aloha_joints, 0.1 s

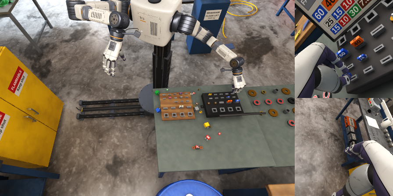R joints 113 18 -84 100 -103 94 -98, 521 19 1380, 0 0 -100, 100 0 0, 96, tips 15 -12 123, 21 106 124, 4 106 125, -13 107 122, -28 104 102. L joints -49 13 69 100 63 -49 -32, 74 680 968, -1 15 -99, -82 -56 -7, 0, tips 15 -40 124, 17 -55 125, 6 -44 68, -10 -40 61, -21 -40 55. Torso joints 892. Base. Camera 943 439 2019, -43 -26 -86, -46 89 -4
[-0.849, 0.234, 1.208, 1.746, 1.091, -0.862, -0.555, 0.00, 0.015, -0.040, 0.124, 0.017, -0.055, 0.125, 0.006, -0.044, 0.068, -0.010, -0.040, 0.061, -0.021, -0.040, 0.055, 1.973, 0.310, -1.474, 1.753, -1.795, 1.633, -1.716, 1.00, 0.015, -0.012, 0.123, 0.021, 0.106, 0.124, 0.004, 0.106, 0.125, -0.013, 0.107, 0.122, -0.028, 0.104, 0.102, 0.892, 0.000, 0.000, 0.000]

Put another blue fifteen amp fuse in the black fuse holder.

[-0.866, 0.239, 1.226, 1.772, 1.096, -0.883, -0.533, 0.00, 0.016, -0.051, 0.120, 0.019, -0.044, 0.121, 0.006, -0.044, 0.065, -0.010, -0.041, 0.058, -0.021, -0.041, 0.053, 1.973, 0.309, -1.474, 1.752, -1.795, 1.633, -1.716, 1.00, 0.015, -0.012, 0.123, 0.021, 0.106, 0.124, 0.004, 0.106, 0.125, -0.013, 0.107, 0.122, -0.028, 0.104, 0.102, 0.891, 0.000, 0.000, 0.000]
